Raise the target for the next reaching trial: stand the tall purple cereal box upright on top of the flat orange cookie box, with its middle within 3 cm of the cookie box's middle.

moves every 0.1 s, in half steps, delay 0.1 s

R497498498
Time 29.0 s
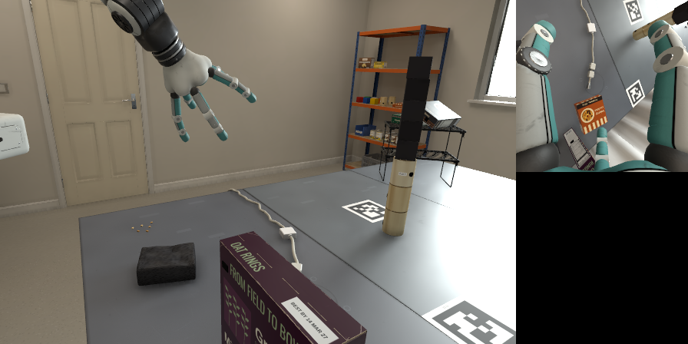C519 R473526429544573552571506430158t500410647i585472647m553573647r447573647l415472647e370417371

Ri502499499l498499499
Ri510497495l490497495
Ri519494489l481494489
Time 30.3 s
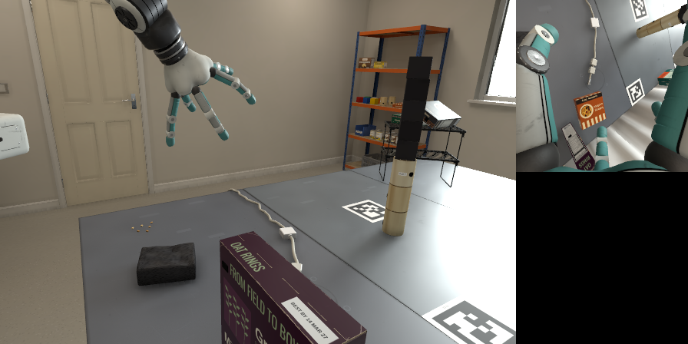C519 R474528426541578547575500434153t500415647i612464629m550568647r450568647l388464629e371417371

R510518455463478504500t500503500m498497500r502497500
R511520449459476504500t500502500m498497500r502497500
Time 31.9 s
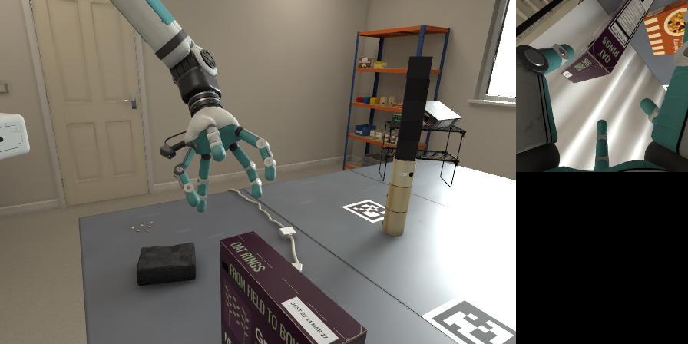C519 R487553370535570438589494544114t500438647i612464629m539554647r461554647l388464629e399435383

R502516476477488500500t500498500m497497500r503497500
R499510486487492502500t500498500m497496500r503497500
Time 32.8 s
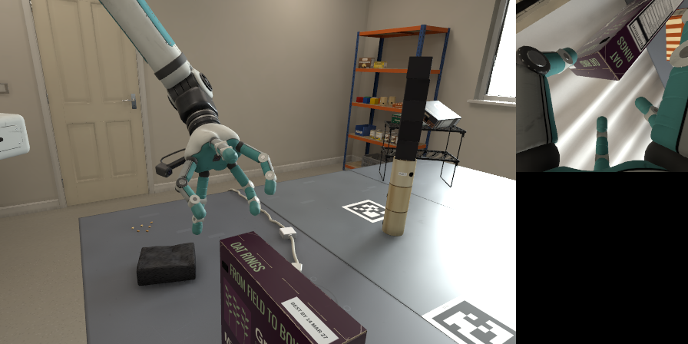C519 R488555367539564433586500550101t500441647i613463629m534547647r466547647l387463629e401438384

hold
Rm501501500
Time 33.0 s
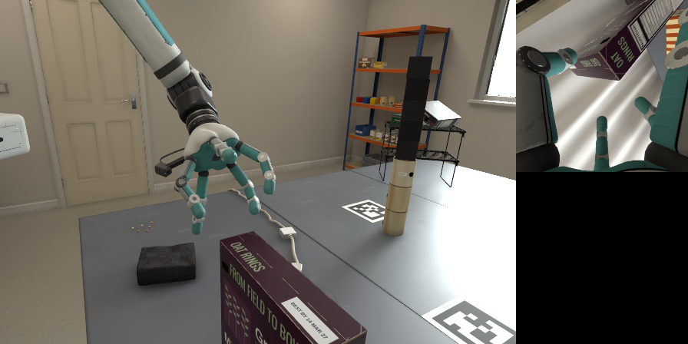C519 R488555366539564433586500550101t500440647i612464630m534547647r466547647l388464630e401438384

R497498498
Ri501500500l499500500
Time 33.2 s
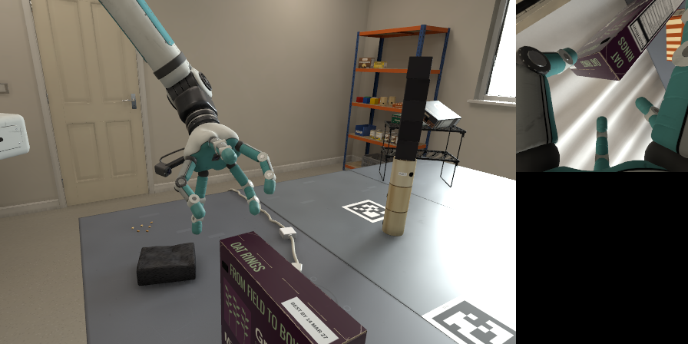C519 R488555366539564433586500550103t500440647i612464629m535548647r465548647l388464629e401438384

R499504495i500500501l500500501
R503514488i500500501l500500501
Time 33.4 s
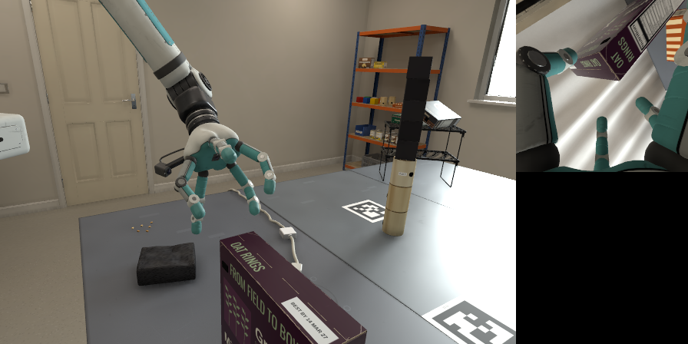C519 R488555366539564433586500550103t500440647i613463628m535548647r465548647l387463628e401438384

R508526479
R514534471501502498500
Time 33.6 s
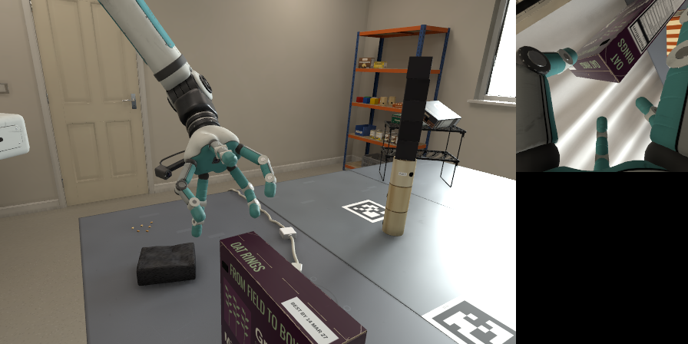C519 R488557365539564433586500550103t500440647i613463629m535548647r465548647l387463629e402439384

R517538466t500501500m499500500r501499500
R519538460t500505500i500500499m497496500r503496500l500500499
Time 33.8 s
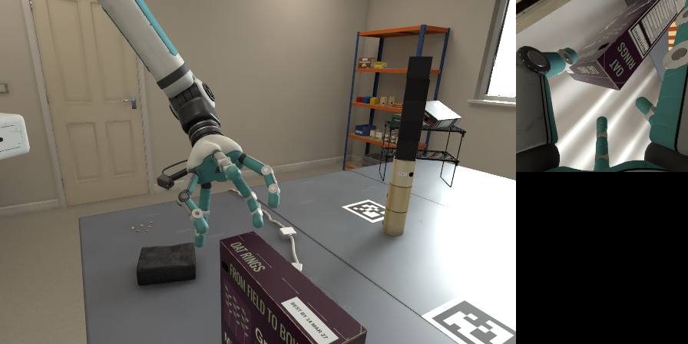C519 R491562361538564433587500549103t500440647i612464630m535548647r465548647l388464630e407443383

R520538458t500501500i501500499m499499500r501499500l499500499
R520538458500500500500t500504500m498497500r502497500
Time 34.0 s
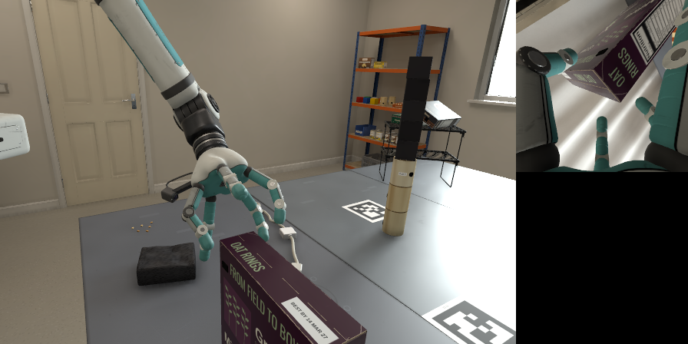C519 R493566357538564433587500549098t500443647i611464631m534547647r466546647l389464631e410446381

R519534460t500502500i503499497m499499500r501499500l497499497
R517530466t500510499i501499499m495493499r505493499l499499498
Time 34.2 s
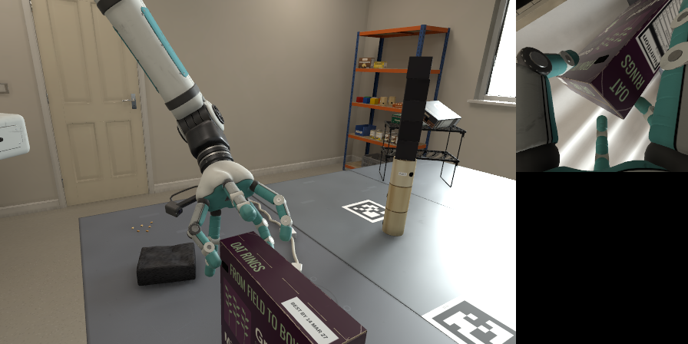C519 R496571352538564433587500549097t500444647i610464632m533546647r467545647l390464632e413450379

R513522473t500501500i503499497m499499500r501499500l497499497
R507514481t500502500m498497500r502497500l497499497
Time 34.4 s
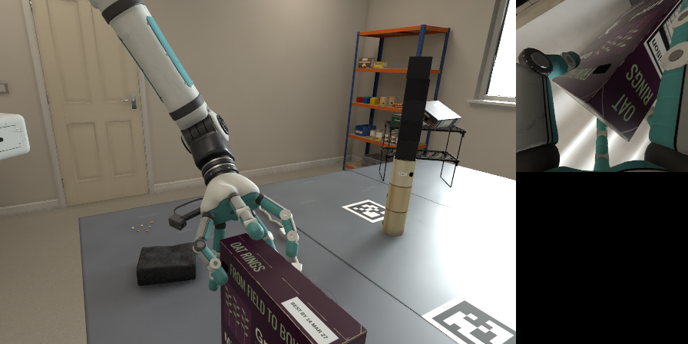C519 R497573350538564433587500549093t500446647i610464632m532544647r468544647l390464632e414451378

R503506488t500503500m498497500r502497500
R499502495t500508500m495493500r505493500
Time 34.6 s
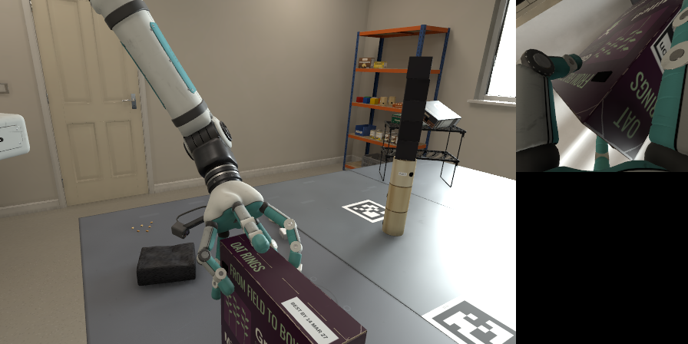C519 R499576347538564433587500549088t500448647i611464631m531542647r469542647l390464632e416453377

Rt500511500m494491500r506491500
Rt500511500m493490500r507490500
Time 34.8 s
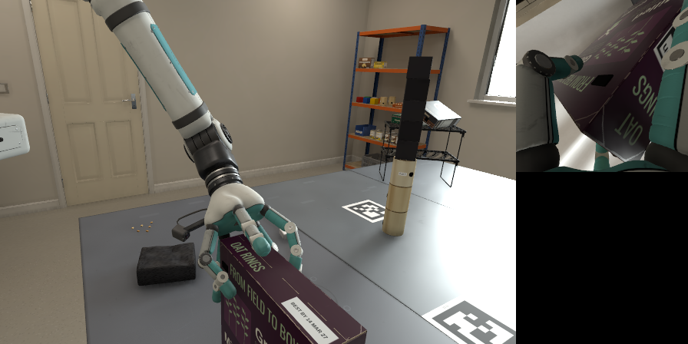C519 R499576347538563433587500549079t500453647i611464631m528539647r472538647l390464632e416453377

Rt500511500m493490500r507490500
Rt500511500m493490500r507490500
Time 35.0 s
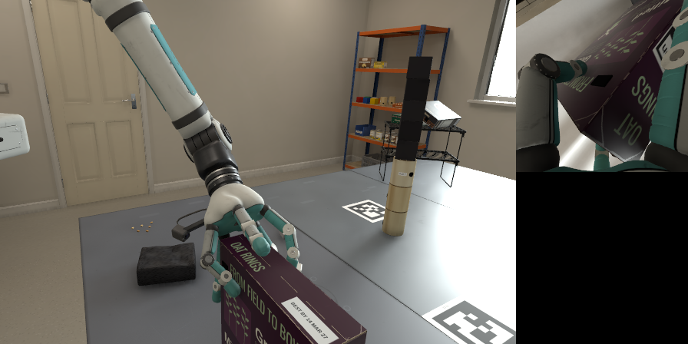C519 R499576347538563433587500549066t500459647i611464631m524533647r476533647l390464632e416453377

Rt500507498i501500499m497496498r504495498l498499498
Rt500519492i499500501m491488494r509487494l501500500
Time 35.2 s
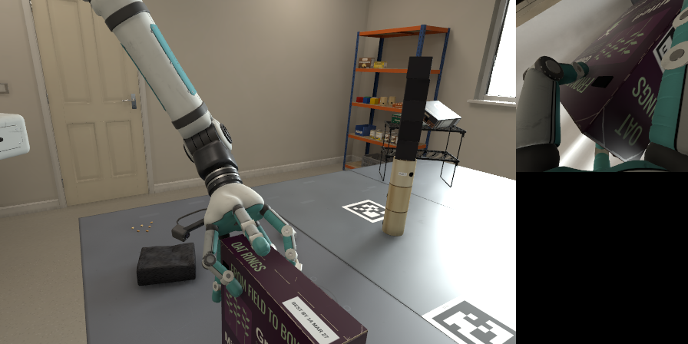C519 R498576347538563433587500549063t500460648i611464631m523532648r477532648l390464632e416453377

Rt500529485i496501503m486480488r515479488l503501503
Rt500531484i494502505m485478488r516477488l506502505
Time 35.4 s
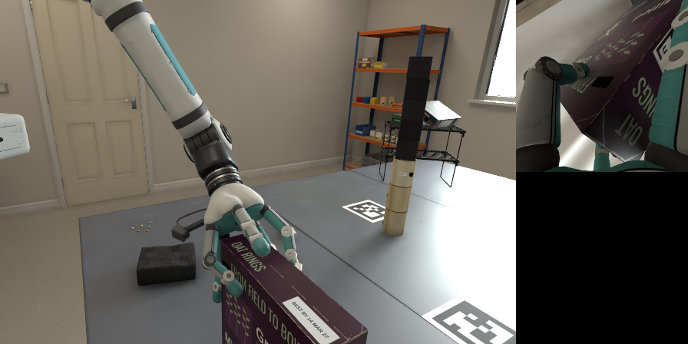C519 R499576347538563433587500549061t500462647i609465633m522531646r478532647l392465634e416453377

Rt500531484i493502505m485476488r516476487l505502504
Rt500530485i494502505l505502504
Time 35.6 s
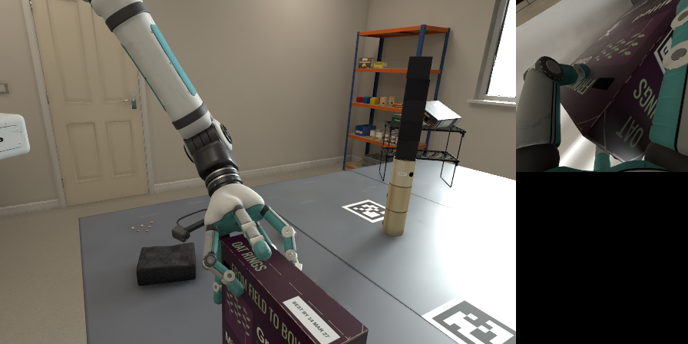C519 R499576347538564433587500549060t500463646i607465634m521531646r479532646l396466637e416453377

Ri494502505r515475488l505502503
R498496499r514475488l504501503
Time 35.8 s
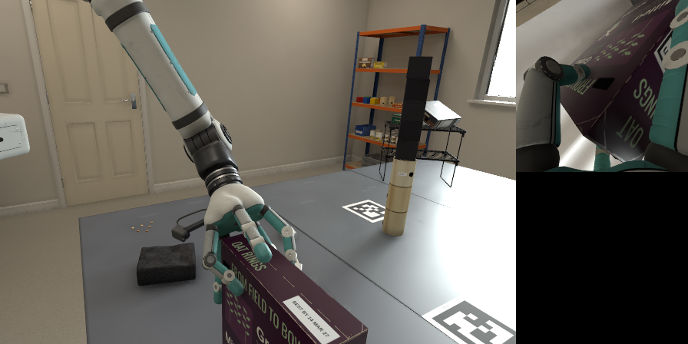C519 R499576347538564433587500549060t500463646i607465635m521531646r479532646l398467639e416453377

hold
Ri493502505l504501503
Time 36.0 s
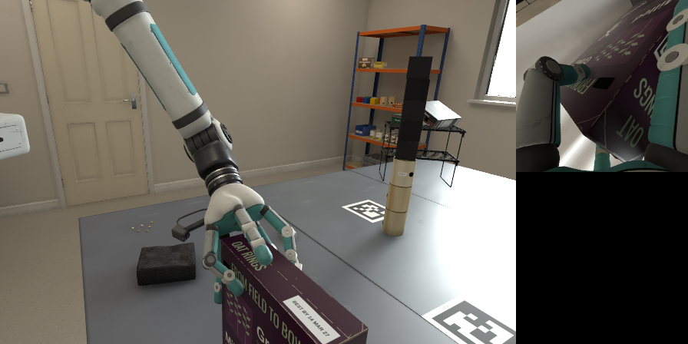C519 R499576347538564433587500549060t500463646i606466635m521531646r478532646l400467640e416453377

Rm486476488l501500501
hold
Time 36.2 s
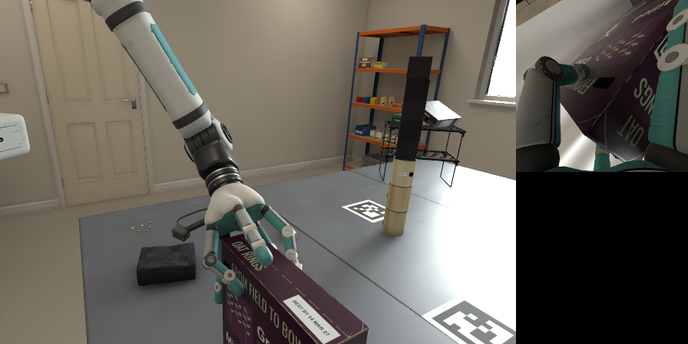C519 R499576347538564433587500549060t500463646i606466635m521531646r478532646l402468641e416453377

R497494498498500499500
R497480498
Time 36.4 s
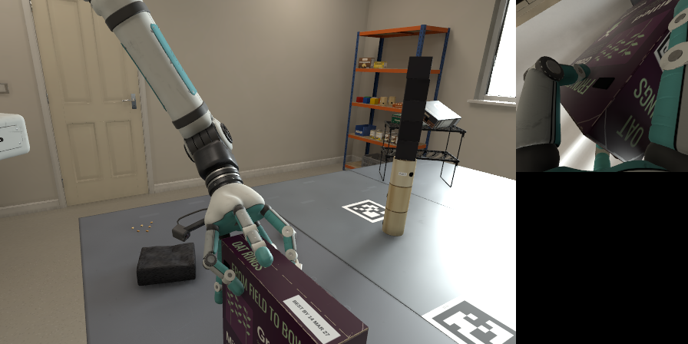C519 R499576347538563433587500549060t500463646i606466635m521531646r478532646l402468641e416453377

R497462501m487475488r513475488
R497442501
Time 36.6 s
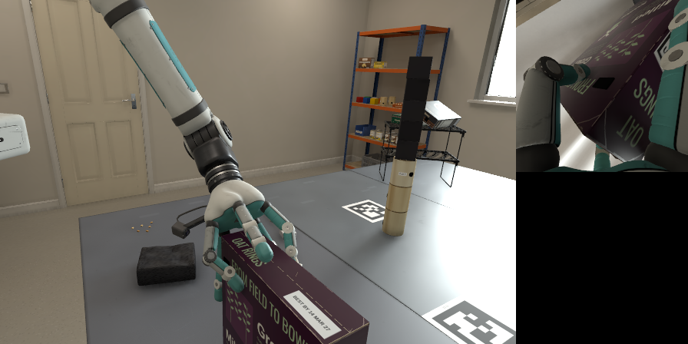C519 R499572347538563433587500549060t500463646i606466635m521531646r478531646l402468641e414451377

R497426501
R500408507500498500500
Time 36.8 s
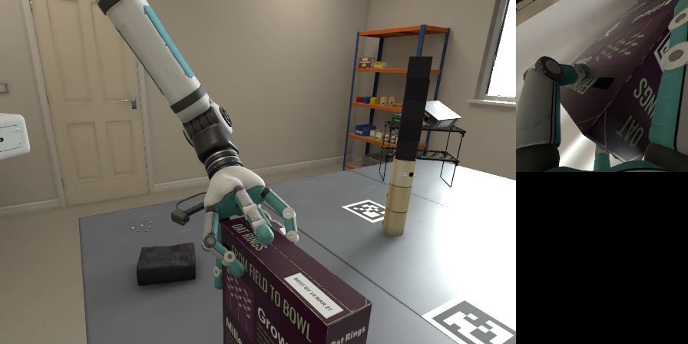C519 R499564347538563433587500549060t500462646i606466635m521531646r478531646l402468641e411446376

R507402520500494500500
R518426549498486499500
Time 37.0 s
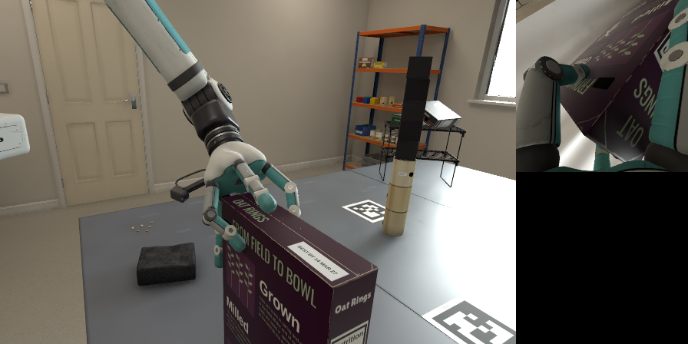C519 R500554349540564434586500551060t500463646i606466635m521531646r478531646l402468641e406440376

R530458580498478499500
R538480594500472500500
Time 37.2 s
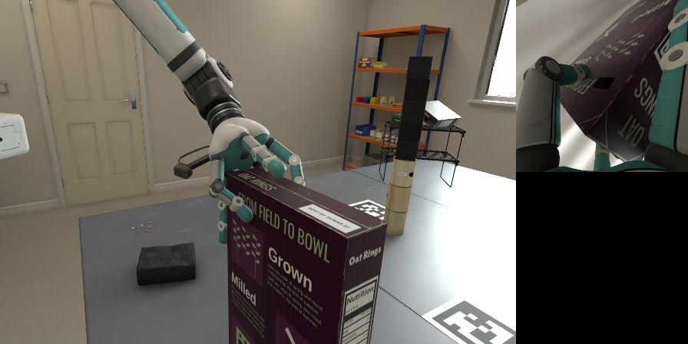C519 R502549355544563436583500556060t500462646i606466635m521531646r478531646l402468641e404439377

R539492596500470500500m488475489r513474488
R535500594499472497500
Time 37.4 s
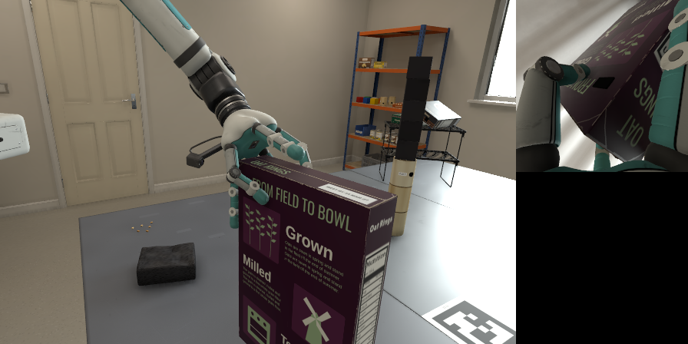C519 R508548369552564443574501567060t500462646i606466635m521531646r478531646l402468641e404440382

R535504592501472498500
R530514580500476500500
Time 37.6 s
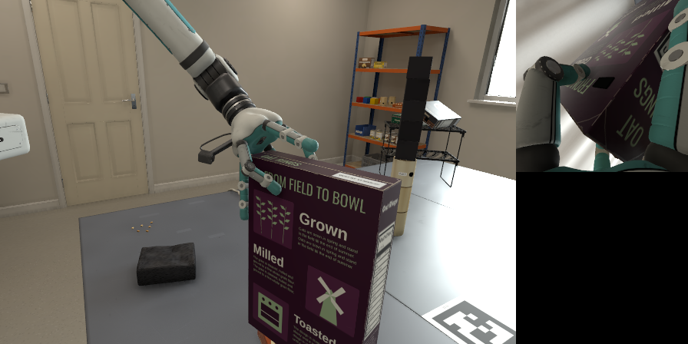C519 R513549380558563448567500574060t500462646i606466635m521531646r478531646l402468641e405442385

R523524564500480500500
R513530538501488498500
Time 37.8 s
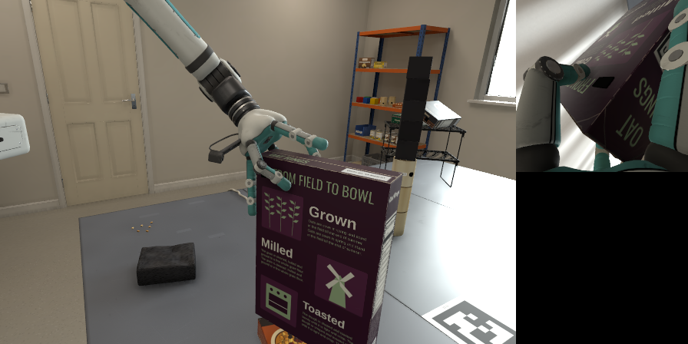C519 R516552388561564453561501579060t500462646i606466635m521531646r478531646l402468641e406445388

R504528516501494498500m489474488r512474488
R500516504
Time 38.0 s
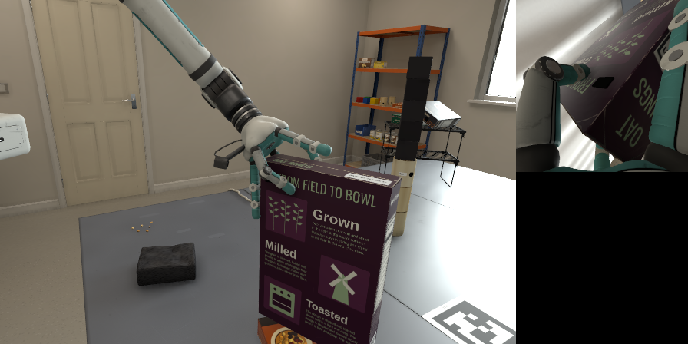C519 R517556390562564454559500581060t500462646i606466635m521531646r478531646l402468641e408447389

hold
hold
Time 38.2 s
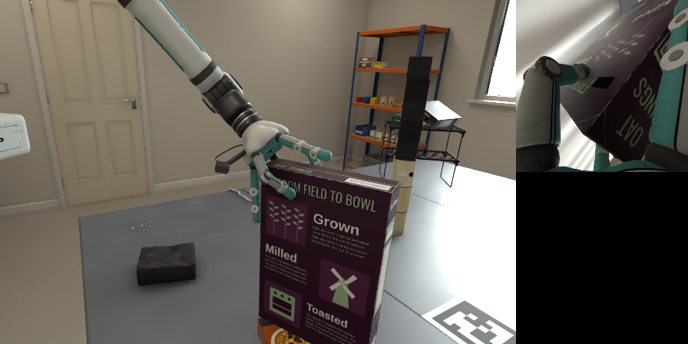C519 R518556390562564455559500581060t500462646i606466635m521531646r478531646l402468641e408448389

hold
hold
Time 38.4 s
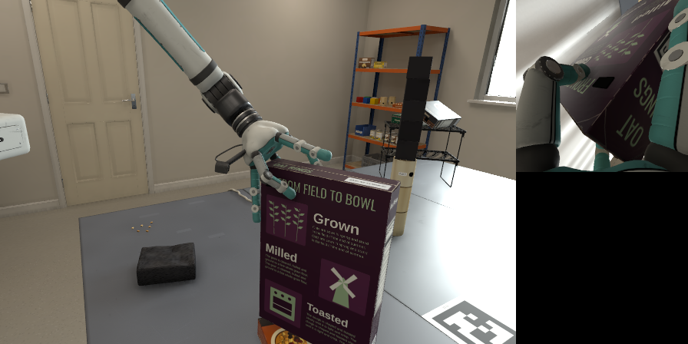C519 R517556390562564455559500581060t500462646i606466635m522531646r478531646l402468641e408448389

hold
hold
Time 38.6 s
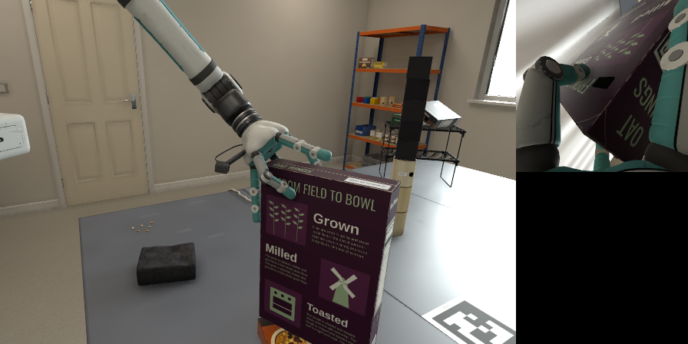C519 R517556390562564455559500581060t500462646i606466635m522531646r478531646l402468641e408448389

R494502499
R490510501500500500500
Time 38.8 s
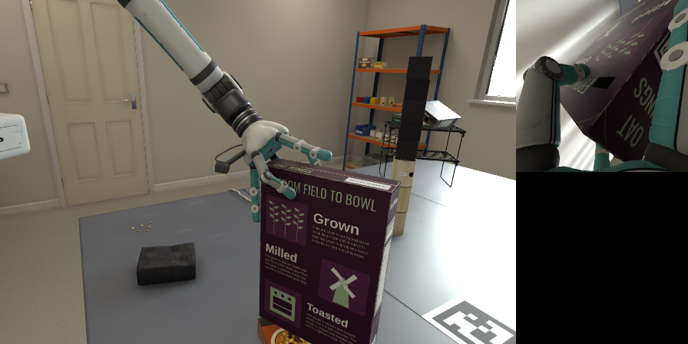C519 R517557390562564455559500581060t500462646i606466635m521531646r478531646l402468641e408448389

R492518502
R496522500501498503500
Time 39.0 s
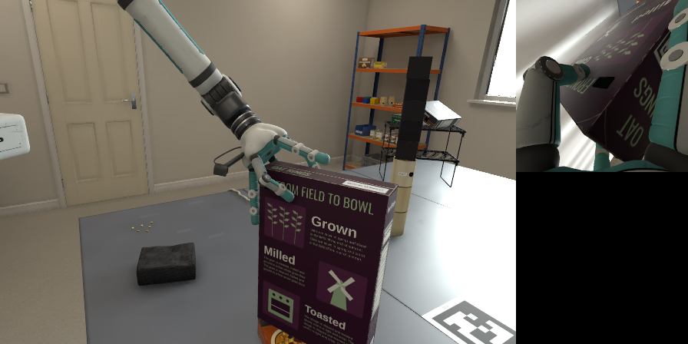C519 R517559391562564455559500581060t500462646i606466635m522531646r478531646l402468641e409449390

R497520498m490474489r511473488
R497516498
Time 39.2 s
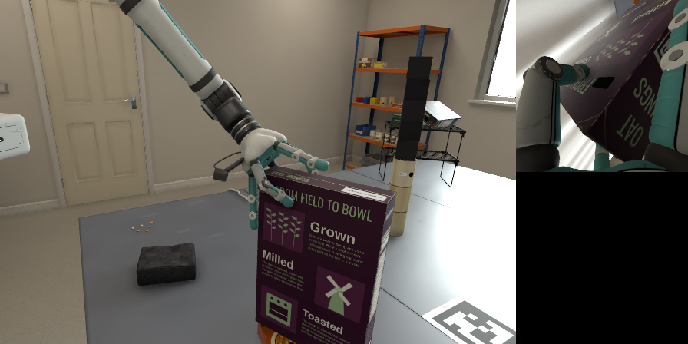C519 R517562391562565456558501581060t500462646i606466635m522531646r478531646l402468641e410450390

R497512498
R497508498
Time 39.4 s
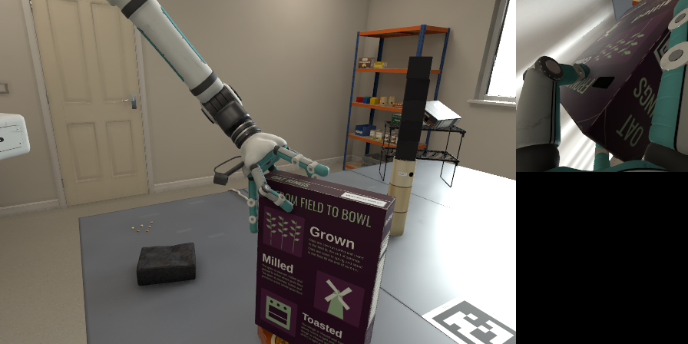C519 R517564391562565456558501581060t500462646i606466635m521531646r478531646l402468641e410451390

hold
hold
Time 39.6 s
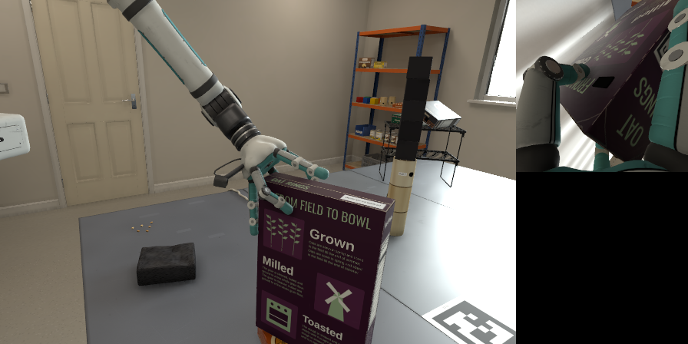C519 R517564391562565456558500581060t500462646i606466635m521531646r477531646l402468641e411451390

hold
hold
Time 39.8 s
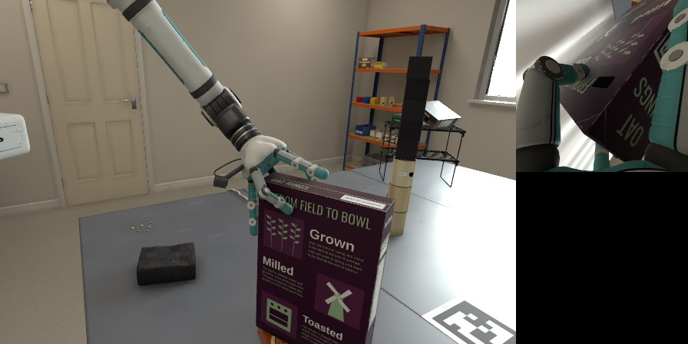C519 R517564391562565456558500581060t500462646i606466635m521531646r477531646l402468641e411451390

R497498498t500531485m491474489r511474488
hold
hold
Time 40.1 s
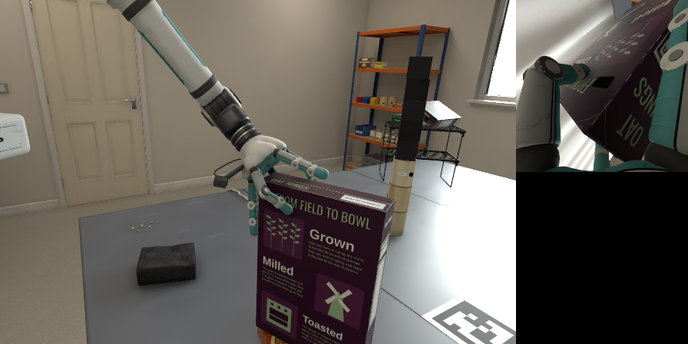C519 R516564391562565456558500581060t500462646i606466635m521531646r477530646l402468641e411451390

R497500498t500517494i497501502m494487495r506486495
Rt500500499i500501500m500499500r500500501l499500500
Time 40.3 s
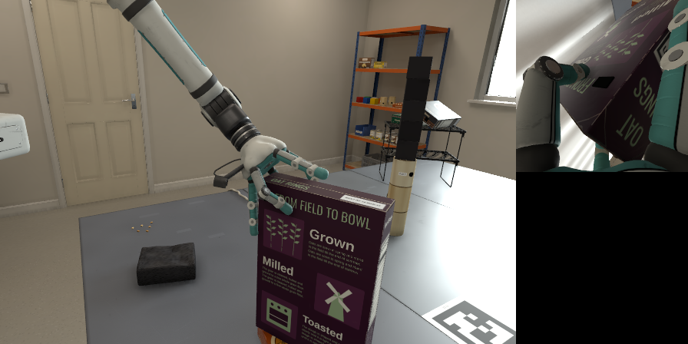C519 R516564391562565455558500581060t500462646i606466635m521531646r477530646l402468641e411451390

Rt500499500i500500501m501500500r500501500
Rm501500500r500501500
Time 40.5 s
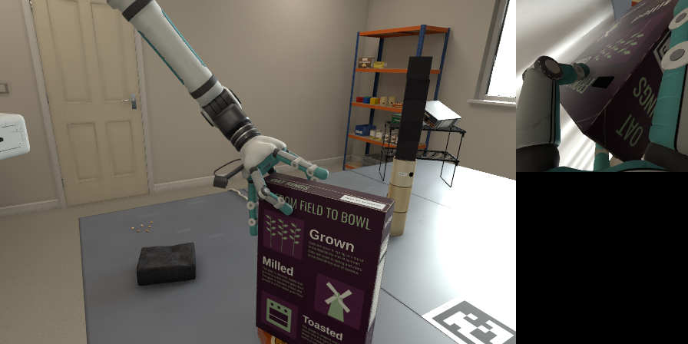C519 R516564391562565455558500581062t500460646i606466635m521531647r477531647l402468641e411451390

Rt500501500m501500500r499500500
Rt500500499m501501500r499500500l501500501
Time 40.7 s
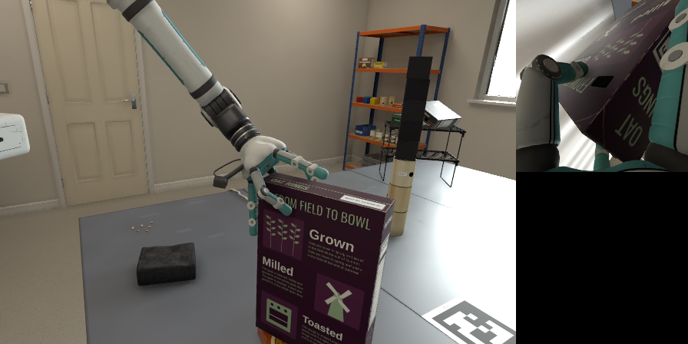C519 R516564391562565455558501581064t500459647i606466635m522532647r477532647l402468641e411451390

Rt500497500i501499499m503503500r497503500
Rm504503500l501500501
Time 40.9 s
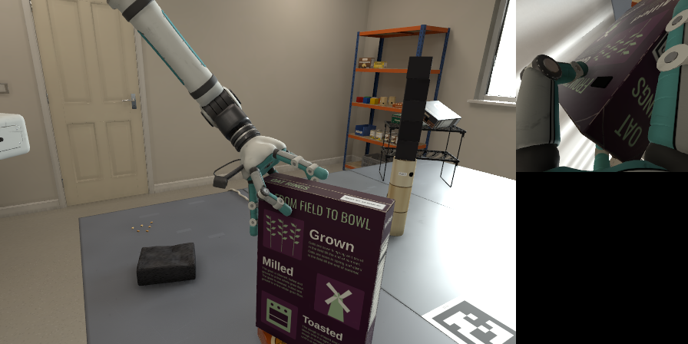C519 R516564391562565455558501581065t500458646i606466636m522533647r476533647l402468641e411452390

Rm503502500
Rt500500499i499500500m501501500
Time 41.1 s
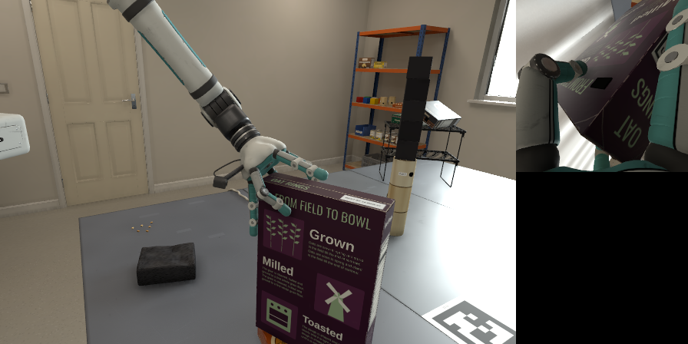C519 R516565391562565455558501581070t500456647i606465635m524535647r474535647l402468642e411452390

R495492501t500498500i502500499m502502500r499502500l495498496
R487484506t500494500m504505500r497505500l491497493
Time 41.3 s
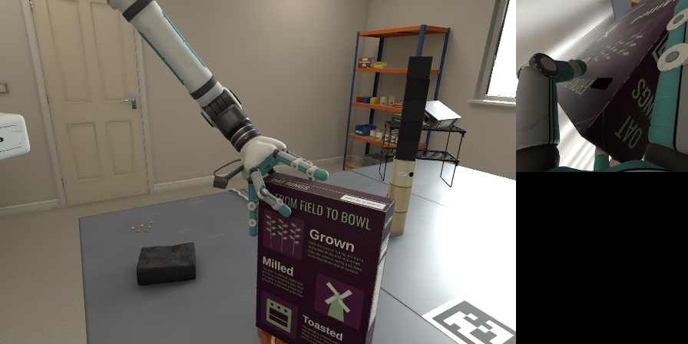C519 R516565391562565455558501581071t500456646i606465635m525535647r474535647l403468642e411452390

R477476512t500491501i504499496m506508500r495507500l493498495
R468468519t500489500m507509500r494509500l488496490
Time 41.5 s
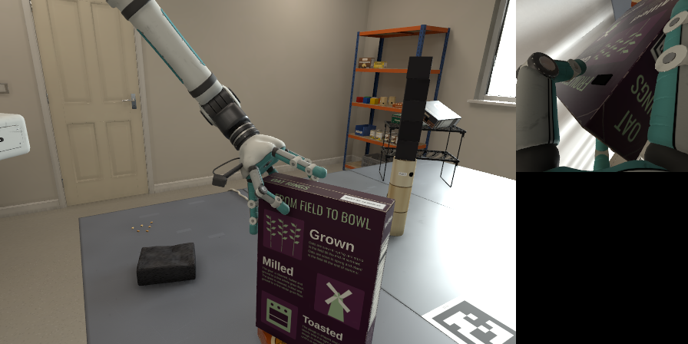C519 R515563392562565455558501581078t500453646i606466636m527538647r472538647l400467640e409449391

R459456527t500489500m507510500r493510500l490497492
R449446533t500492500i505498496l493498495
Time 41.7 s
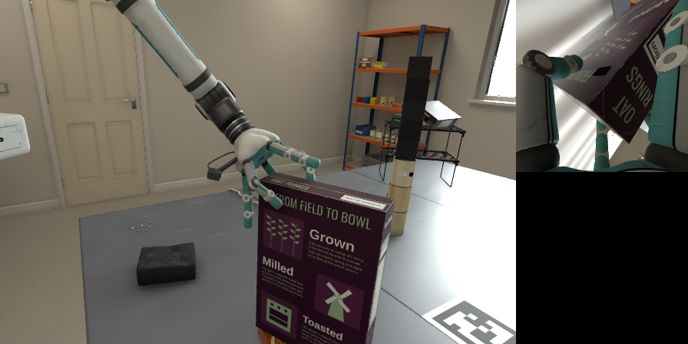C519 R512560394562565456558500581087t500448647i606466636m530542647r470542647l397466638e407447391

R442440536i505498496
R442440536l495499496
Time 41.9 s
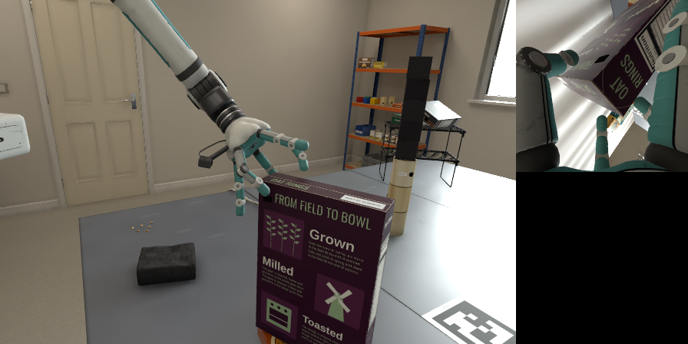C519 R505553399562565456558500582102t500441647i606466635m534548647r465548647l392465633e400440392

R449448533i504499497
R459458527502502501500i504499496
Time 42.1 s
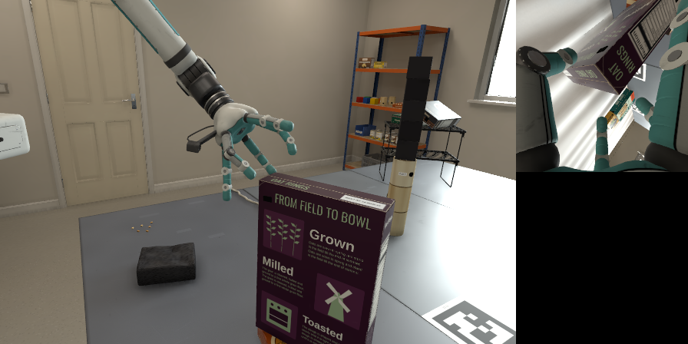C519 R499546403562565456558500582104t500440647i609464633m535549647r465549647l390464631e394436393

R472470516
R487486506i503499497
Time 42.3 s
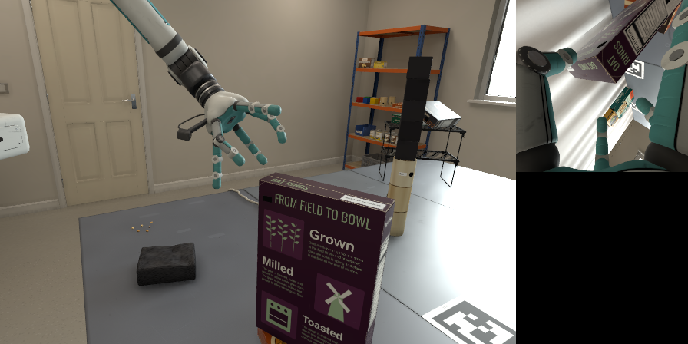C519 R496542406562565456558500581104t500440647i610464632m535549647r465549647l388464630e392433393

Ri503499497
hold
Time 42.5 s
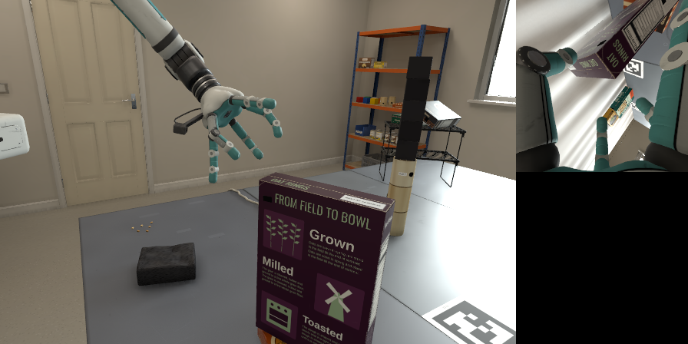C519 R495542406562565456558500581104t500440647i610464632m535549647r465549647l388464630e391433393

Ri504499496
R497496498
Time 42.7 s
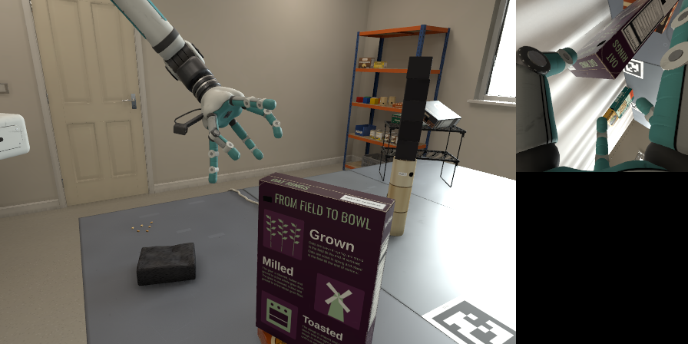C519 R495542406561565456559500581104t500440647i610464632m535549647r465549647l388464630e391433393

hold
hold
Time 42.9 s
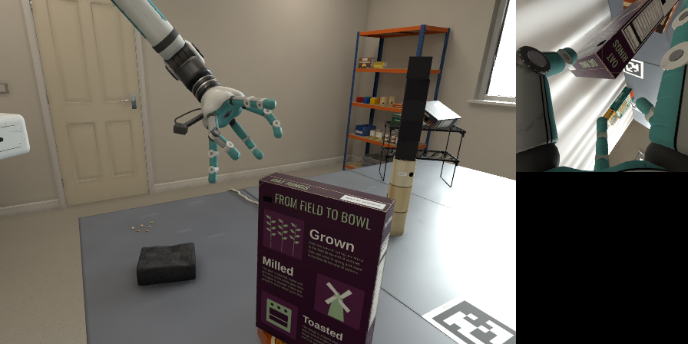C519 R495542406561565456559500581104t500440647i611464631m535549647r465549647l388464630e391433393

hold
hold
